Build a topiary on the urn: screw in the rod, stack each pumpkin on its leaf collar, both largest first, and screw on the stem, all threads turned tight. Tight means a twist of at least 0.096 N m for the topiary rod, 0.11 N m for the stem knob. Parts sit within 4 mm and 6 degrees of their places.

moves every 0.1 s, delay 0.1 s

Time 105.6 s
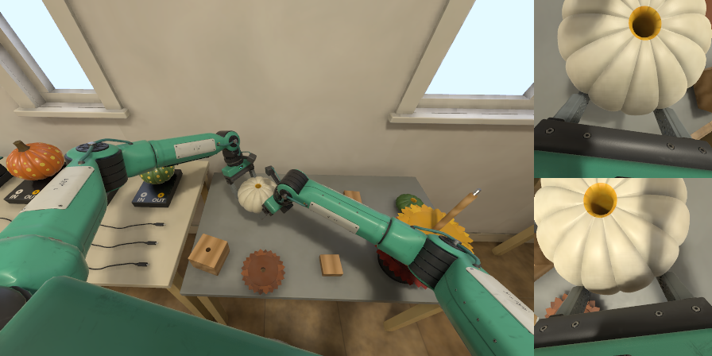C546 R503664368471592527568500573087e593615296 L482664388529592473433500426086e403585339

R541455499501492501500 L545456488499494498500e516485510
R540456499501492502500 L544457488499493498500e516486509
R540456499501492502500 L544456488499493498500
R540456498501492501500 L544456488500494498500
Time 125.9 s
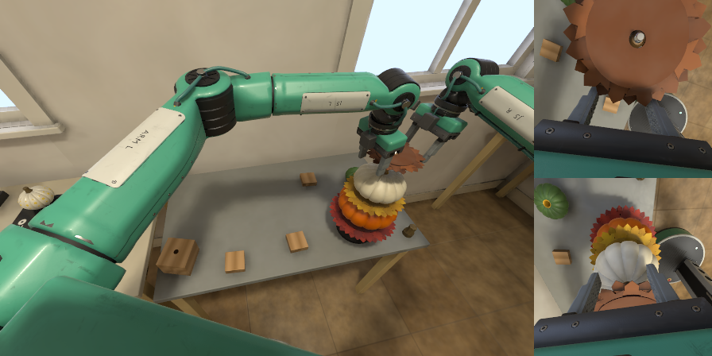C546 R606606375485599494534499406065e634564287 L572606362515599506535501406065e471549344

hold
R494506499 L502507498
R494515499 L502516498
R494526499 L502526498
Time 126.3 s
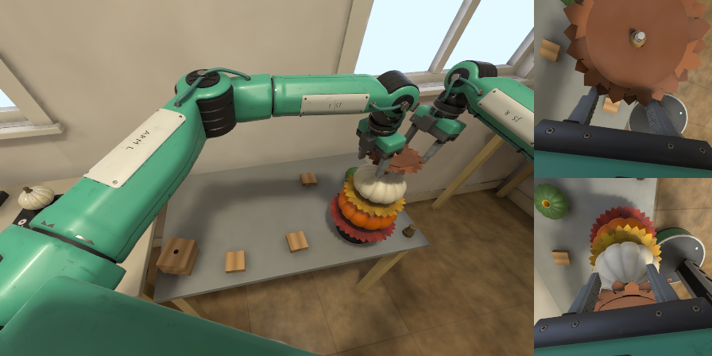C546 R606607375485599494534500406065e635565287 L572607362515599506535501406065e472550344

R494531499 L502530498
R494526499 L502526498
R494516499 L502516498
R494509498 L501509497
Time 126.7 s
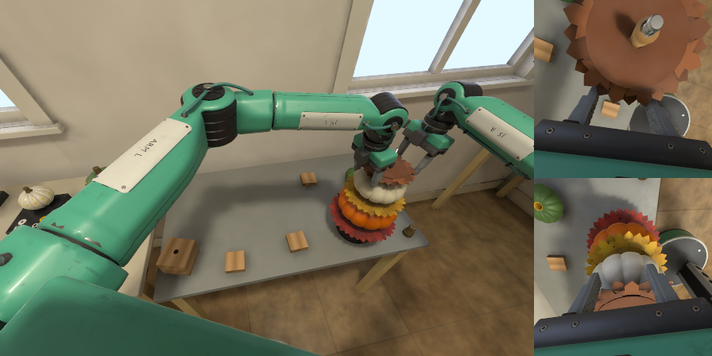C546 R606619375485599494534499406065e635570286 L572619362515599506535501406065e472556344

R493505498 L501506497
R494502499
hold
hold
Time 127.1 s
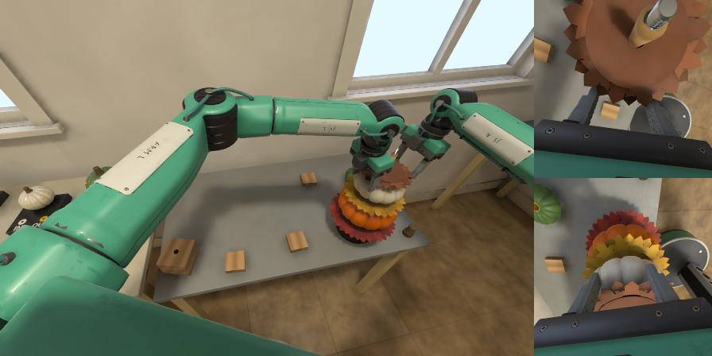C546 R606622375485599494534499406065e635571286 L572622362515599506535501406065e472558345

R499500501 L497500497
R504500503 L491500494
R512498506 L484499493
R516493506 L480494492
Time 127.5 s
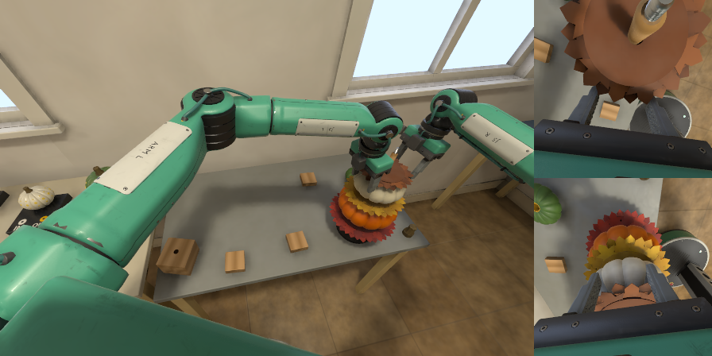C546 R607622376484599494535499406064e634571287 L571622361516599506534501406064e470558345

R513476504 L483477493
R507458502 L490458495
R502446500 L496447497
R500445498 L498445498e500472497
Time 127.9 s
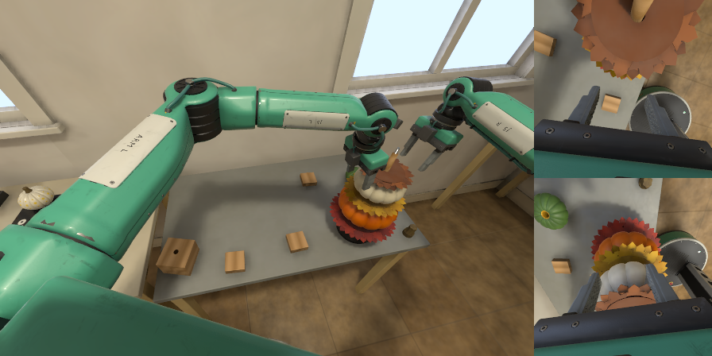C546 R613613378484599494534500406064e634567288 L566614359516598506534501406064e464553347

R499447499 L498446499e502472496
R498448499 L498447499e503473495
R498457499 L498458499
R498468499 L499468499
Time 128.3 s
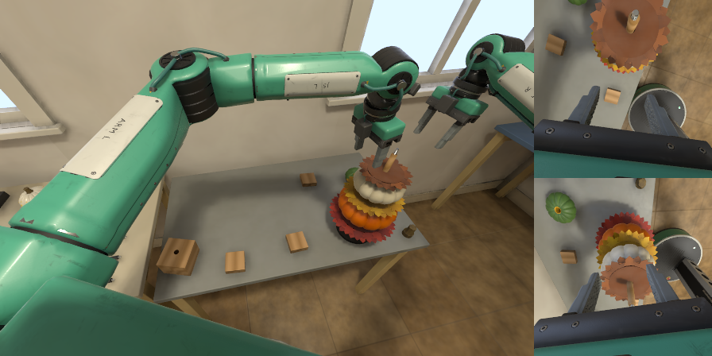C546 R613592378484599494534500406064e632557290 L565592359516599506534501406064e463541345

R498482499 L499483499
L499493499
hold
hold
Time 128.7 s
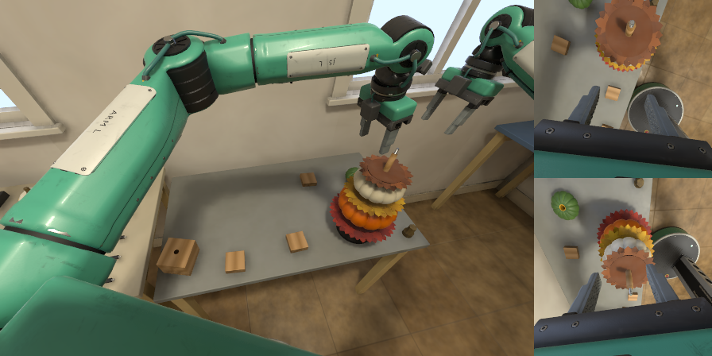C546 R613583378484599494534500406064e631552291 L565583359516599506534501406064e464537344

hold
L498499499
R498499498 L497499499
R497499498 L497500499
L497500499
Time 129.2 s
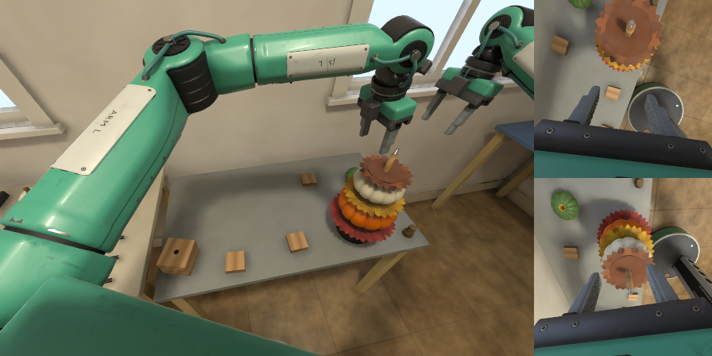C546 R613583378484599494534500406064e631553291 L565583359516599506534501406064e464537344

hold
hold
hold
B504499498
B511498495
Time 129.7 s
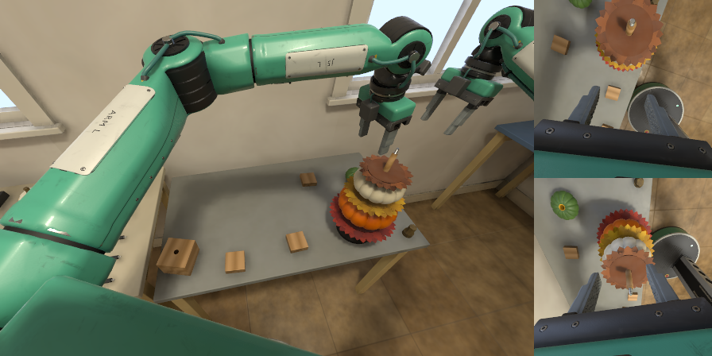C546 R612583378484599494534500406064e631553291 L565584359516599506534501406064e463537344

B519498492
B527497489
B534495485
R499499500 B540494482
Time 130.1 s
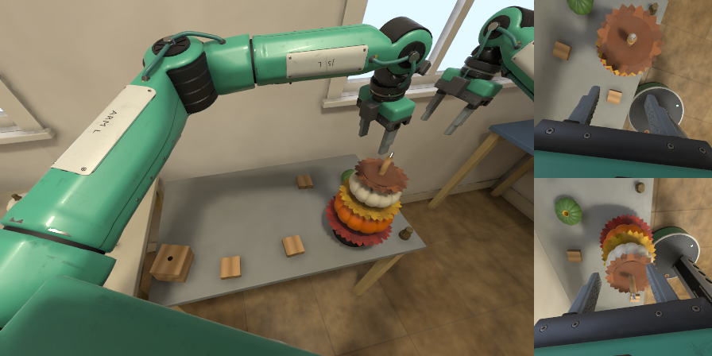C546 R613583379484599494534500406064e631553292 L565584359516599506534501406064e464537345

B545493480
B549493479
B551492478
B552492477
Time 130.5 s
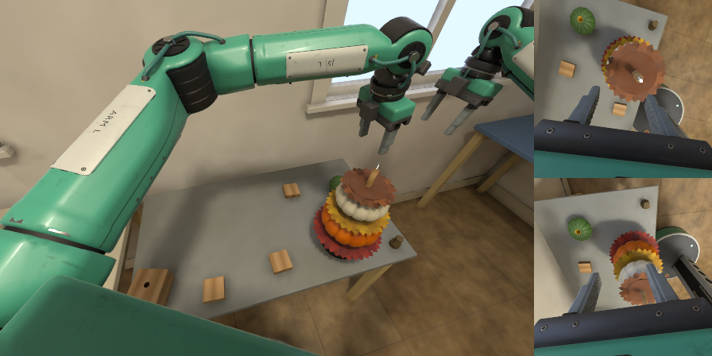C546 R613583378484599494534500406064e631553291 L565584359516599506534501406064e464537345

B553492477
B551492478
B549492479
B544493481
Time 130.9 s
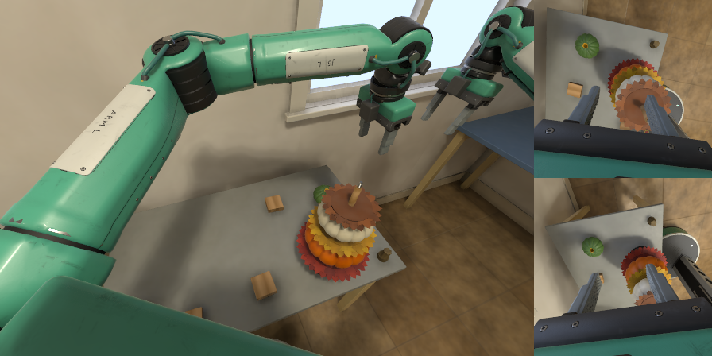C546 R613583378484599494534500406064e631553290 L565584359516599506534501406064e463537344

B540494482
B534495485
B527496488
B519497492
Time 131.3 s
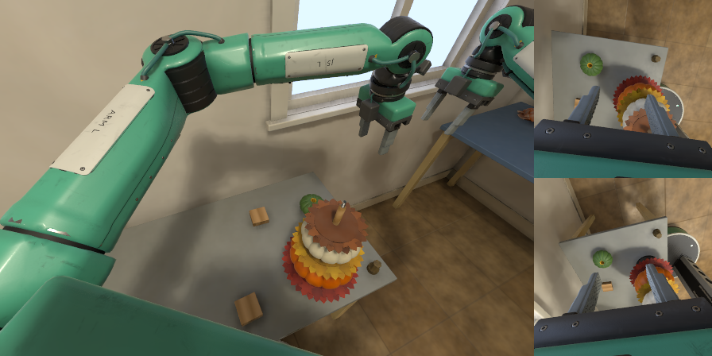C546 R612583378484599494534500406064e631553290 L565584358516599506534500406064e463536344

B511499495
hold
hold
hold
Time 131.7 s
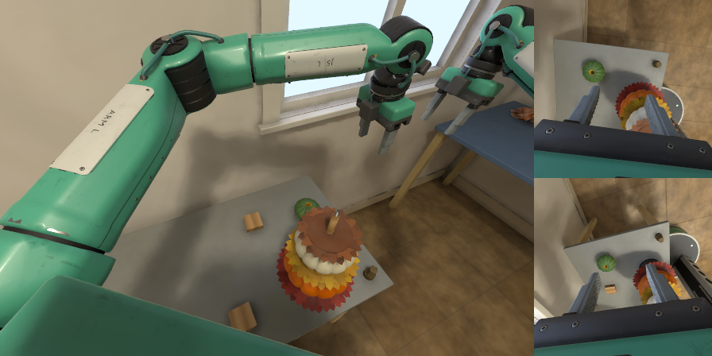C546 R612583377484599494534500406064e631553290 L564584358516599506534500406064e462536344

hold
hold
hold
hold
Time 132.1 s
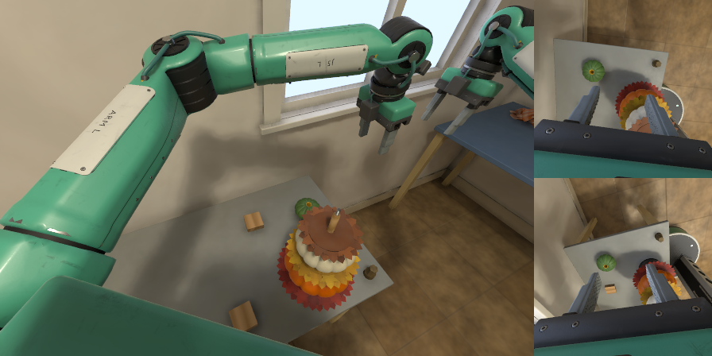C546 R613583378484599494534500406064e631553291 L565584359516599506534501406064e463537345

hold
hold
hold
R493510500501496501500 L494510503500502499500
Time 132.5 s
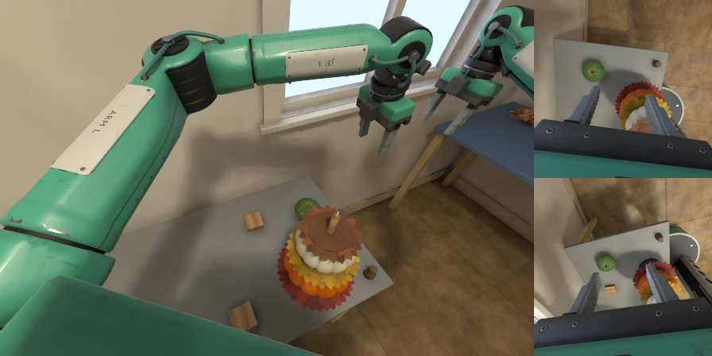C546 R612583378484599494534500406064e631553291 L565584359516599506534501406064e463537345

R486522500503492502500 L490523507499505498500
R479535501505488504500 L484535512499507497500
R475540501506485505497 L482540514499508496497
R472546501507483505500 L480546516499509496500
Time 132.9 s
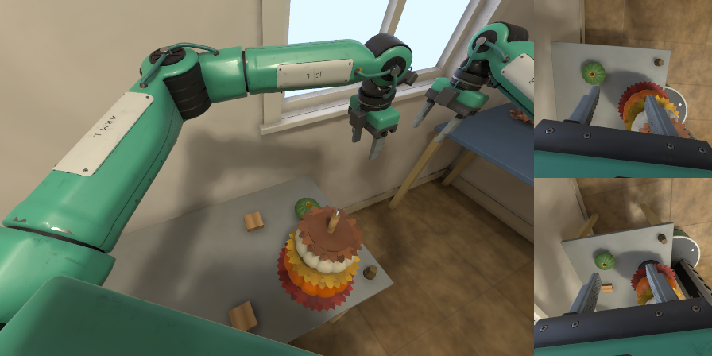C546 R608592378482598496543504410064e632558290 L562592361518598504528499404064e458542347

R471547501507483505500 L479548516499509495500
R471549501508482505500 L478549516500509495500
R471549501508482505500 L479549516500509495500
R472549501509483504500 L479549516500510495500
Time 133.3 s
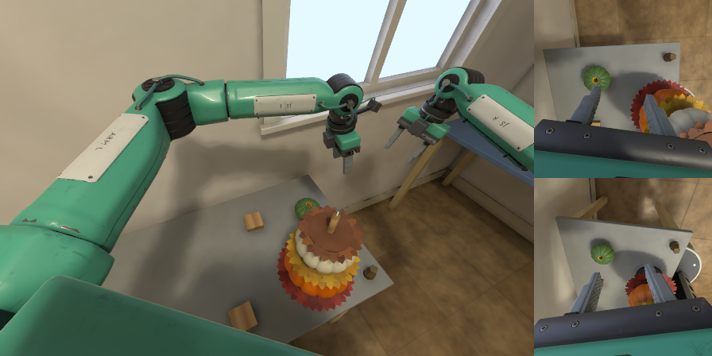C546 R596612379475597500564516425061e633570288 L554612368525597500515496401061e448556350

R472549501509483504500 L479549516500510495500
R471549501509483504500 L479549517500509495500
R471549502509483504500 L479549517500509495500
R472548502510483504500 L479548516500509495500
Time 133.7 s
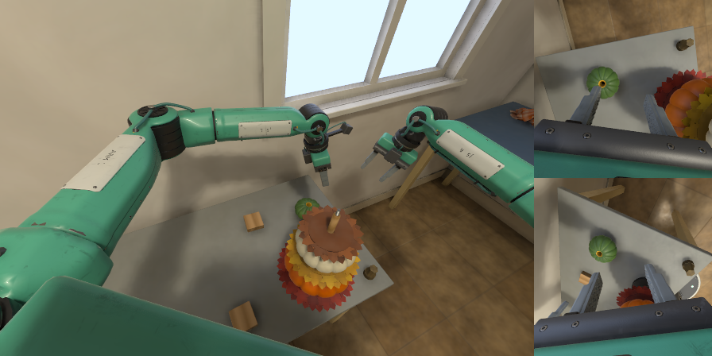C546 R585633380469595504579529446061e631582287 L545633376532595496501496400061e439570349

R472549501510483504500 L479549516500509494500
R471549501511483503500 L480549516501509494500
R471549501511484503500 L479549516501509494500
R472549501511484503500 L479548516501509494500
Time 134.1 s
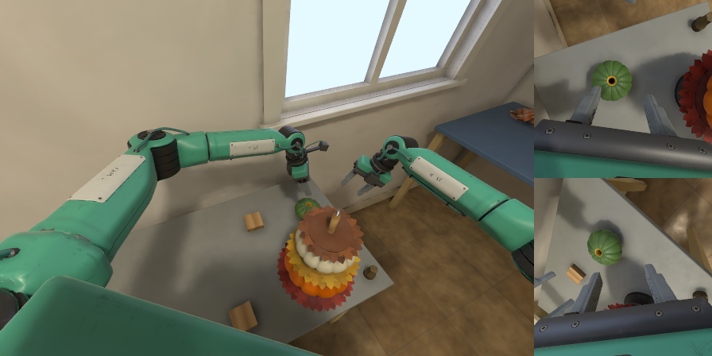C546 R573654381462592509588539472061e626594287 L537654383539592492488496401061e433584347

R473548501511484503500 L480548516501509494500
R475543501511484502500 L482543514501508495500
R479537501511484501500 L485537512501507496500
R488522500511483499500 L491521507501504497500
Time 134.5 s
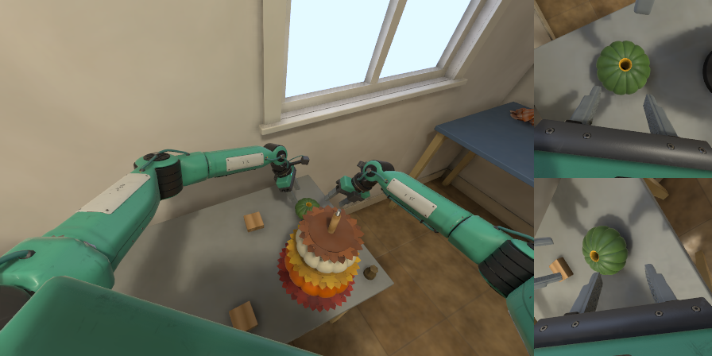C546 R562674381455589513589545500061e618605288 L529674389545589487475499403061e433597342

R496506499511483498500 L497506502
R500498499510483497500 L500498499501500500500
R500498499509483497500
R500499500509482497500
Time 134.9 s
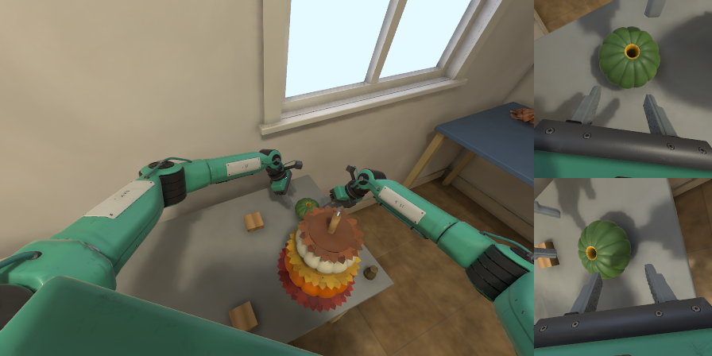C546 R559680381454588515587541529061e616608288 L527680391546587486471500404061e435601341

R500499499509483498500 L499499500
R499498499510483498500
R500499499510483497500
R500499499510483497500
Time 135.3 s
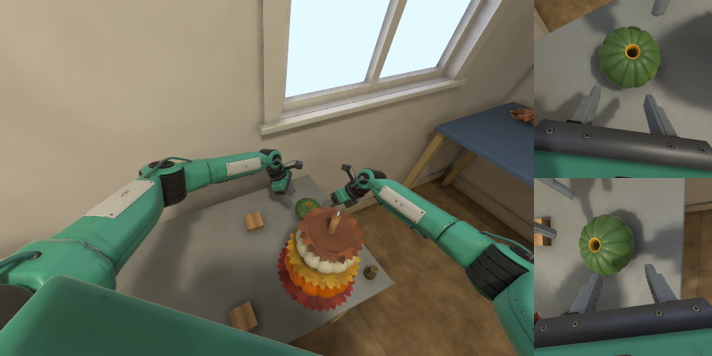C546 R559680382453587515577532555061e616608287 L527680392546588487472500404061e435601341

R500498499509482497500
R499498499508484497500
R499499500508486498500
R499500499507488498500 L500499499
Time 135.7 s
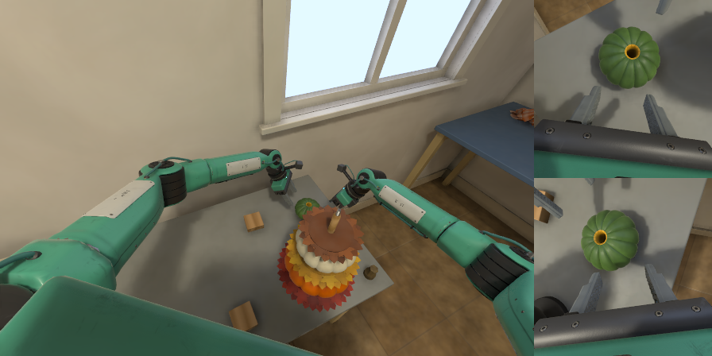C546 R559680382454587514562521575061e616608288 L527680392546588487472500404061e435600341

R500499499506489498500
R500498499506489498500
R500499499506489498500
R500499499506489498500
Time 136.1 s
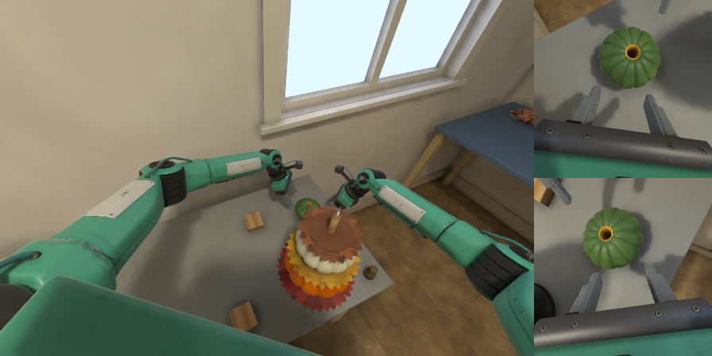C546 R559680382453587515549511587061e615608288 L527680392546588487472500404061e435600341

R500499499506489498500
R499498499506489499500
R499499499505490499500
R500499499503494499500
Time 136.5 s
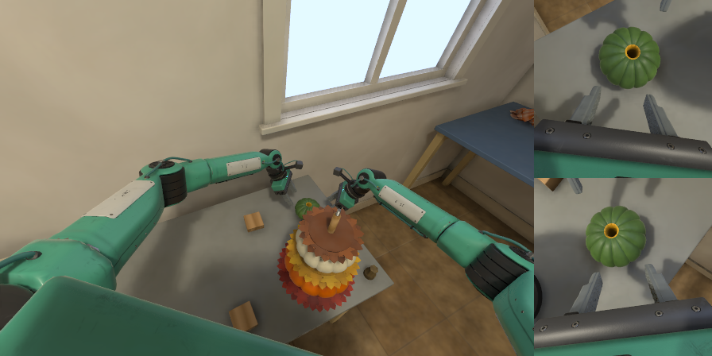C546 R559680382453587515534503594061e616608288 L527680392546588487472500404061e435600341

hold
hold
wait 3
R500499499 L501498500
hold
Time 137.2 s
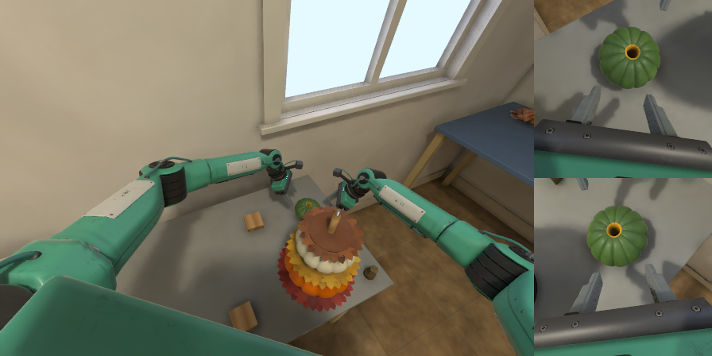C546 R559680382453587514529500596061e615608288 L527680392546588487472500404061e435600341

hold
R500499499
hold
R500500499 L499500498
R500507498 L498507497
R499516497 L498517496
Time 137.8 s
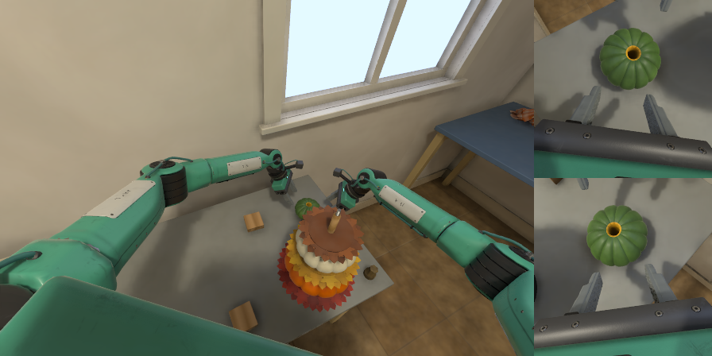C546 R559680382453587514529500596061e615608288 L527680392546588487472500404061e435600341

R498526497 L499526496
R495531498500499499500 L501531495
R492530499 L505529494500500500500
R488522502 L510523494
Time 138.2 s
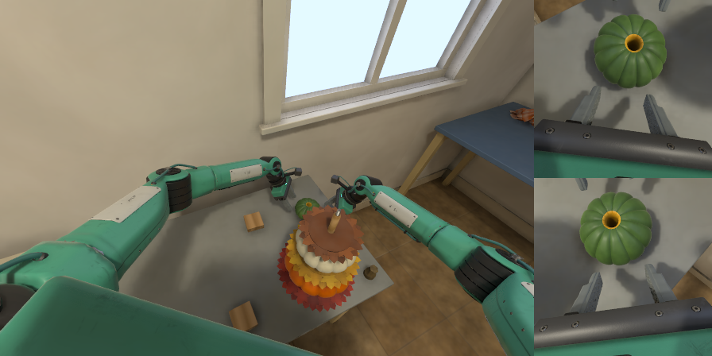C546 R559690381453587514529500596061e611612288 L527690391546588486471500404061e439605339

R488512502 L511512496
R488505502 L510504495
R491500502 L508499496
R493498501 L506499497
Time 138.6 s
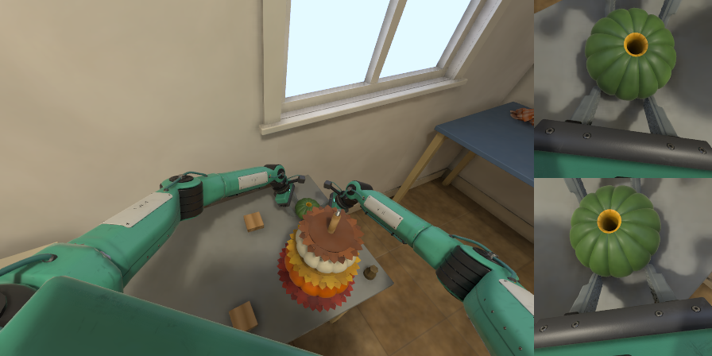C546 R554697382454588514528500596061e604615290 L531697389546588486471500404061e445609336

hold
hold
hold
R495494500 L504494497
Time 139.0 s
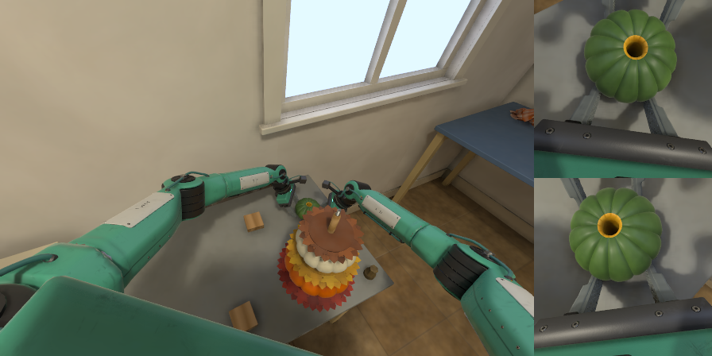C546 R554697383455588513528500596061e604615291 L532697389545588487472500404061e446609336

R496487500 L503488496
R496469498 L503469495
R496451495 L503452492
R495441491501499501500 L503442487500499499500
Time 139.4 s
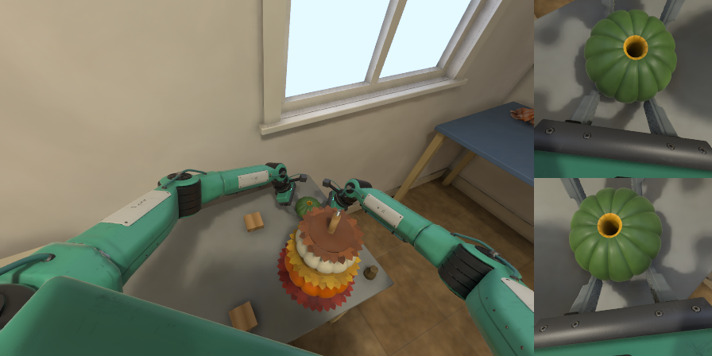C546 R554693382455588513528500596061e607613290 L532692388545588487472500404061e442606337

R495441486501498501500 L502442482e472471511
R494442484500497501500 L501442479499498499500e474470510
R494443483500497501500 L501443478499498499500
R494443483500497501500 L501443478499498498500
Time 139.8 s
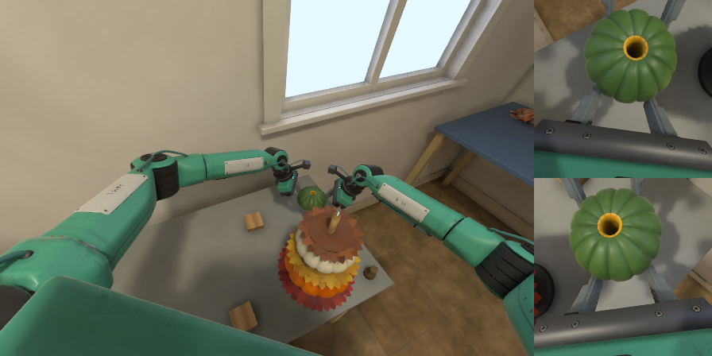C546 R553670377455588513527500596061e620604287 L531670383546588488474500403061e429594343

R495443482501497502500 L502443477
R495442482501497502500 L502443477500499499500
R495442482500497501500 L502443477500499499500
R494443482500497501500 L501443477499498499500
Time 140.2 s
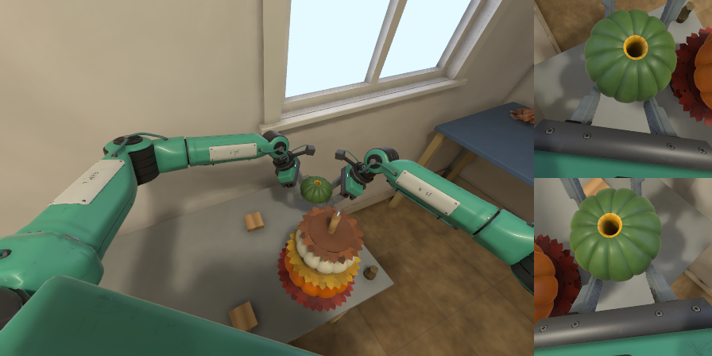C546 R553648370454588512523499597062e628595284 L531648375546588490478501403061e420583345

R494443482500497501500 L501443477
R494443482500497501500 L501443477499499499500e494472503
R494443481500497501500 L501443477499499499500
R495443481501497502500 L501444477499499498500
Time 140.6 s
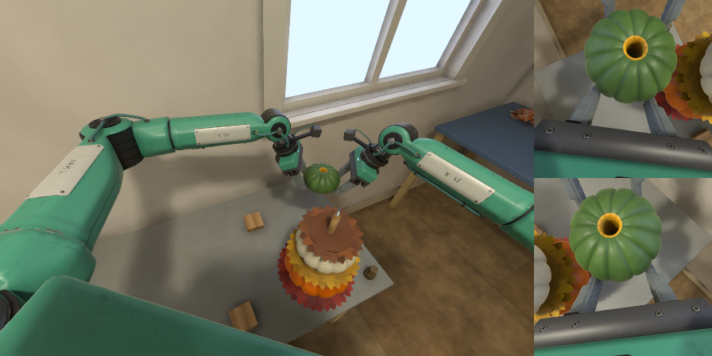C546 R552626364454588510520500598062e634586283 L530625368546588492481501402061e415572346

R495442481501497502500 L501443477500499498500
R494444480 L501444476500499499500
R494446477500497501500 L501445473499499499500
R494451470500497501500 L500451466499499499500
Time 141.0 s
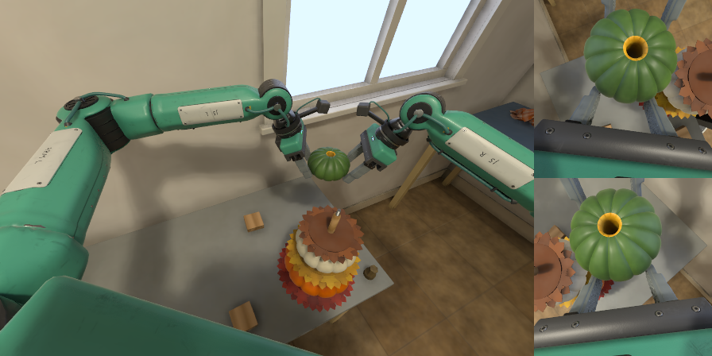C546 R552603356453588509517500599062e637577282 L529603360547588493484501401061e412561346

R493458462500497501500 L499458458e497475498
R492469453 L499469450500499499500e497480498
R492479447501498501500 L498479444e497485498
R492489445500498501500e516495478 L498489442499500498500
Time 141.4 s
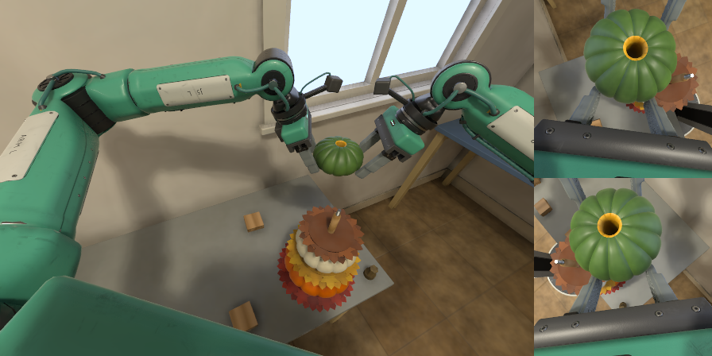C546 R551587342453588507514500599062e642570278 L528587345547588495487501401061e410550345

R492495446500498501500 L498495443499500498500
R492498454500498501500 L498498452
R493499465 L499499463
R494499481 L501498479
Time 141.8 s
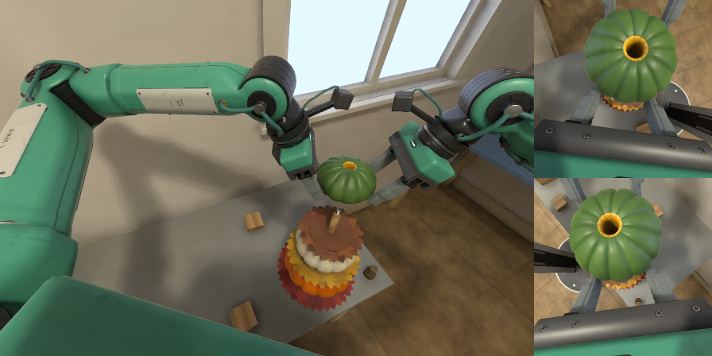C546 R549584322453588507513499599062e648568270 L526584324548588496489501401061e410546345

R495499492
L502498497
hold
L502498497500501499500
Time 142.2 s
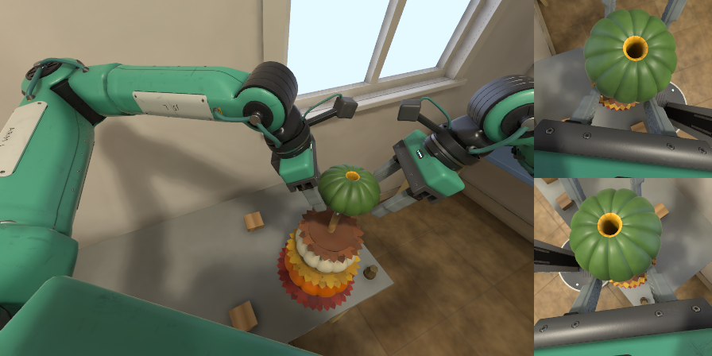C546 R549584317453588506512500599062e649568267 L526584319547588495489500401061e411545345

R496499498 L502499497
R495503498 L502503497
R495508499 L502507497
R494513499500499502500 L502511497499501499500
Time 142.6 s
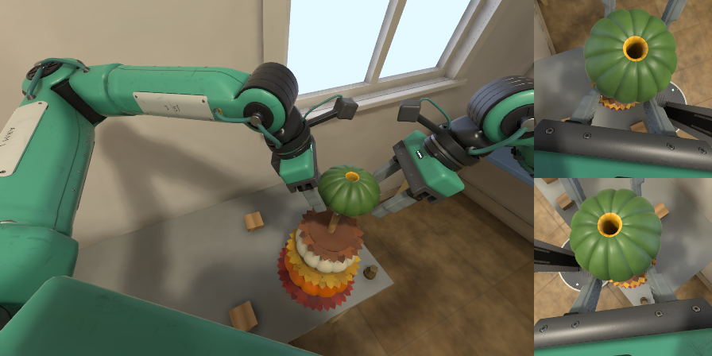C546 R549585317453588506512500599062e649568267 L526585319547588495489500401061e411545345

R494516499 L502514497499501500500
R495516498 L503515497
R495514498 L503514497
R495514498 L503514497
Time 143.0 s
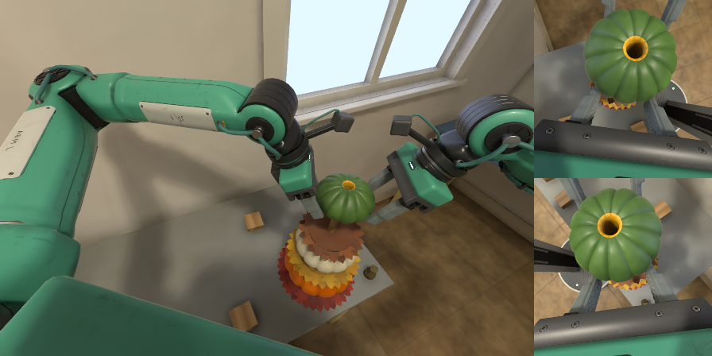C546 R548591317452588505512500599062e649572266 L526591319546589495489499401061e411548345

R494514499 L502513498
R495514499 L502514498e499509501
R495516499 L503515498e501509501
R495525499 L503524497e502514501
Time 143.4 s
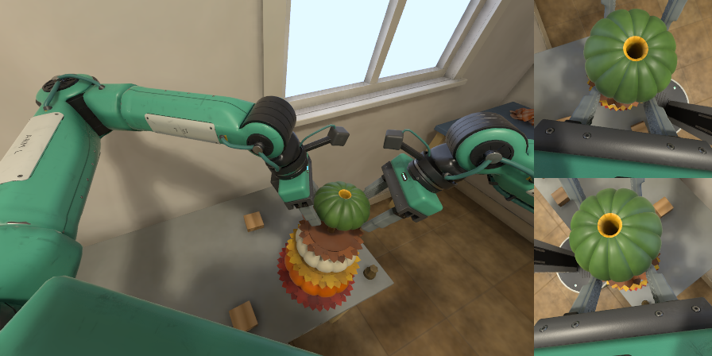C546 R548597317452588505512501599062e650575264 L526597319546589494489499401062e411552346

R495534498e500515494 L503533497
R495530499 L503530497
R495520499 L503520498
R495512499 L502512497
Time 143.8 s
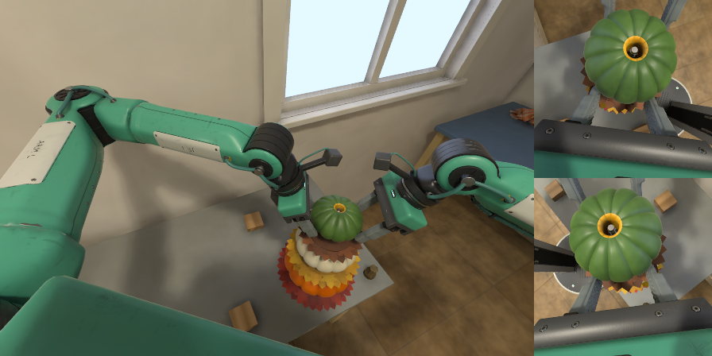C546 R548609316452588505512501599062e650579262 L526609318546589494489499401062e411558346

R495507498 L503507497
hold
R495500499 L503500498
hold
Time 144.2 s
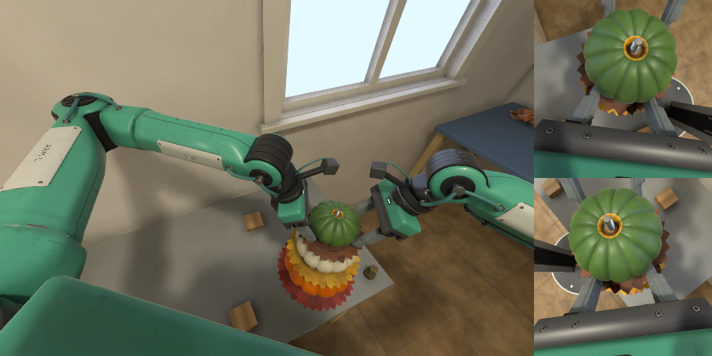C546 R548613317452588505512500599062e650581261 L526613318546589495489499401062e411560346

hold
R500499498 L497499498
R507499498 L491499499
R515498497 L482498501
R521497497499501500500 L475498503501500500500
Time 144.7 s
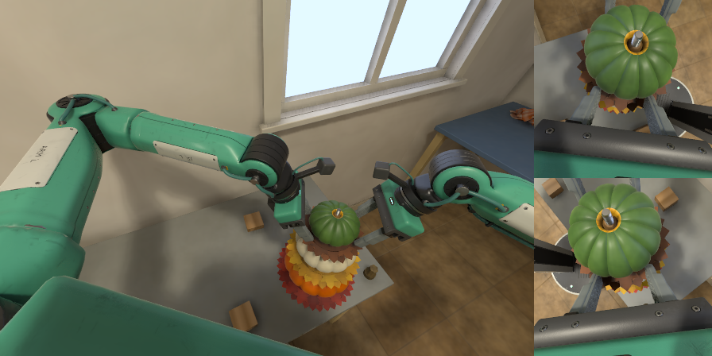C546 R551613316451587505511500599061e651581259 L524612318547588494489499401061e409561345

R525497499498503497500 L465498512503499502500
R529499503497505495500 L456500522504498504500
R531500505496507493500 L450501529505498505500e454492477
R531503506496507492511 L449503531506497506500
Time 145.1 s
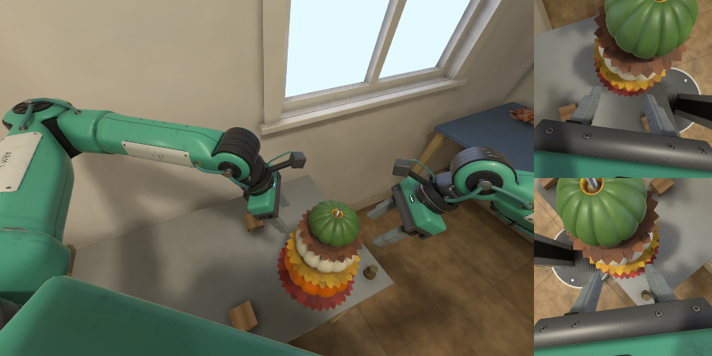C546 R562613317455589505516503599061e654578253 L508612325544590499490503401061e395560340

R530509506496508492500 L450506531506497507500
R530518505495509491500 L451513530507497508500
R528531505495510490500 L456521528507497508500
R525543505496510490500 L460529526508496508500e481505483
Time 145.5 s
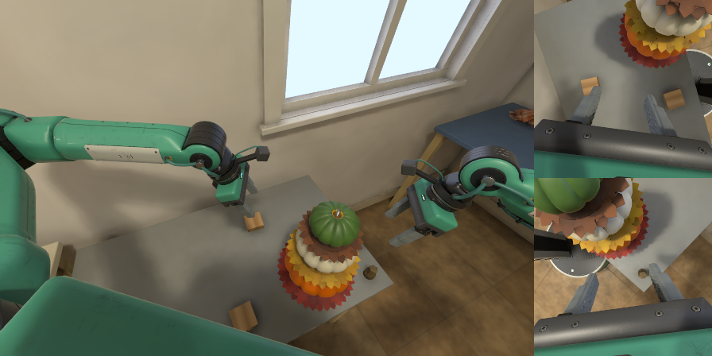C546 R575619320467594504529506596072e656577249 L488617338535593509494512401061e378559329

R520551503496510490500e498512501 L468534520508496508500
R516553502497509491500 L476536514507497507500
R513555502498508492500 L481537512506497506500
R511555501498508492500 L483537511506497506500
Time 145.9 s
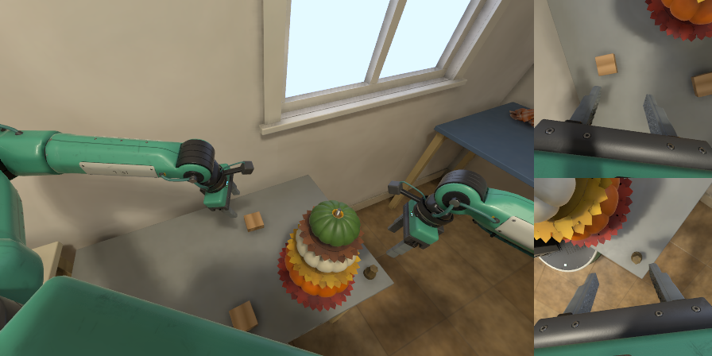C546 R583640322480598502542507590072e655581249 L476631346524595520496521402061e372562323

R511555501498508492500 L483537510506497506500
R511555501499508492500 L483537510506497506500
R510554501499508492500 L484536510506497506500
R510552501499508492500 L485534509506497506500e505513503
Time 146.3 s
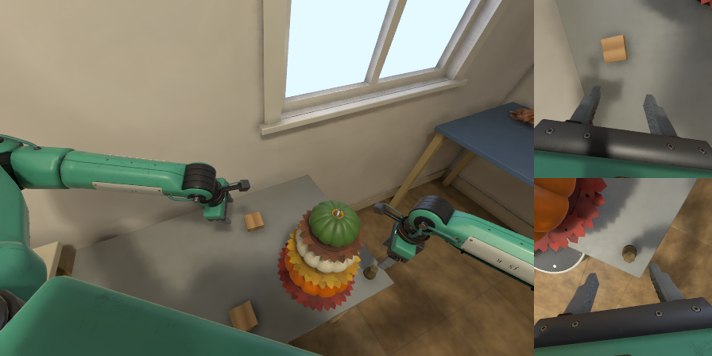C546 R588663322491600501553504585072e652589251 L469647351515595528499529404061e372568323

R509543501499506494500 L487529508505498505500e505510503
R507532501500504495500 L490521506504498503500e504508502
R504517500 L494511503503499502500
R500505499501501499500
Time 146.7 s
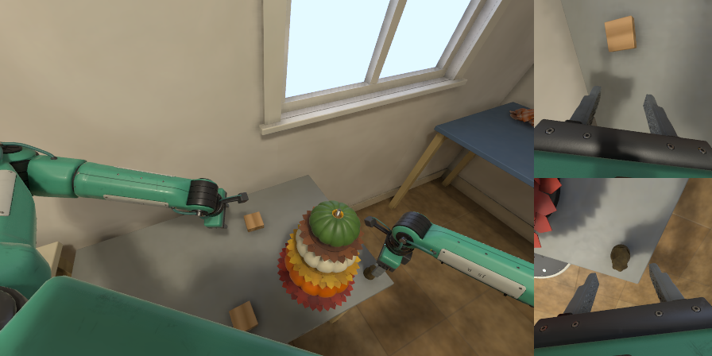C546 R591680323500600500560500580072e648597253 L464659354508593535499535406061e373573323

hold
hold
R499505499
R497513498500500500480
